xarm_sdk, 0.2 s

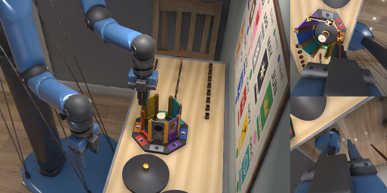R 309 -410 116, 0 0 -100, -34 -94 0, 54. L 444 -178 166, 0 -5 -100, -100 0 0, 6. Base. Camera 609 -1004 989, -13 71 -69, 98 18 0
right.set_servo_cartesian([309.3, -410.1, 115.6, -180.0, -0.1, -19.7])
right.set_gripper_position(490)
left.set_servo_cartesian([444.5, -178.4, 166.3, 179.8, -3.1, -90.2])
left.set_gripper_position(53)
base.move(0.0, 0.0, 0.0)

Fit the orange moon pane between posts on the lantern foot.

right.set_servo_cartesian([309.5, -410.4, 115.4, -180.0, -0.1, -19.7])
left.set_servo_cartesian([445.0, -181.2, 131.1, 179.8, 0.0, -90.2])
left.set_gripper_position(0)
base.move(-0.1, 0.1, 0.0)
